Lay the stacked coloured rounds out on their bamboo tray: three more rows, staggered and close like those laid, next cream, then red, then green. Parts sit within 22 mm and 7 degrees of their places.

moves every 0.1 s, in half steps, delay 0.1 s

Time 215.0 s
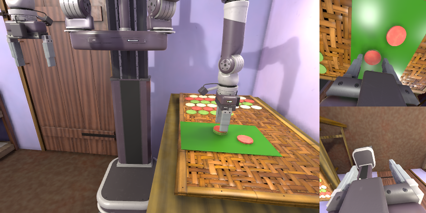C522 R395522393500600499400500502094e399403425 L557579395500600501491501400060e548453406

L498512501
L500504500
hold
hold
L498498501500500500494
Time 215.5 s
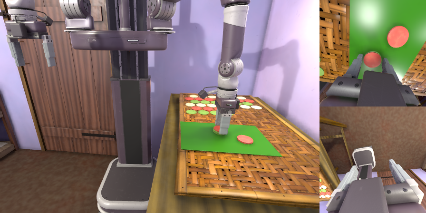C522 R395522393500600499400500502094e399403425 L557582395500600501491501400060e549456406

hold
hold
L499498503500500500496
hold
hold
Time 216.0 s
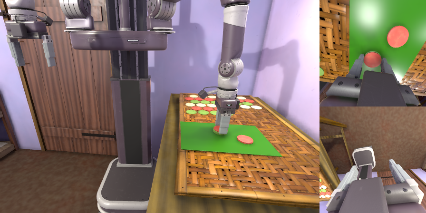C522 R395522393500600499400500502094e399403425 L557582395499600501491501400052e549456406

hold
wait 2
L499496503
L501480506
L505466515
L521466539
